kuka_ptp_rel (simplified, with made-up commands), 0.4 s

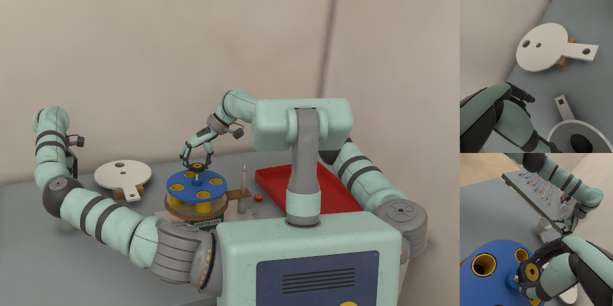R joints 111 24 -59 68 127 -84 5, 531 142 191, 0 0 -100, 4 100 0, 35, tips 13 16 105, 20 64 105, 5 64 105. L joints 83 73 -45 49 121 -108 20, 612 496 112, -37 2 -93, -91 18 36, 60, tips 13 10 103, 13 -88 104, 5 -37 63. Torso joints 142. Base. Camera -592 305 812, 87 -19 -45, -19 -98 5

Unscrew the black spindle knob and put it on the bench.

R: PTP_REL {A1 2.91, A2 9.24, A3 -1.70, A4 8.04, A5 1.58, A6 0.39, A7 9.64}
R: GRIP(20.2)
L: PTP_REL {A1 -0.33, A2 4.46, A3 1.30, A4 12.59, A5 5.46, A6 -0.76, A7 8.51}
L: GRIP(53.7)
L: SET_thumb({thumb_x 0.0, thumb_y -5.2, thumb_z 1.1})
L: SET_index({index_x -0.4, index_y 4.9, index_z 1.2})
SET_torso({t1 0.9})
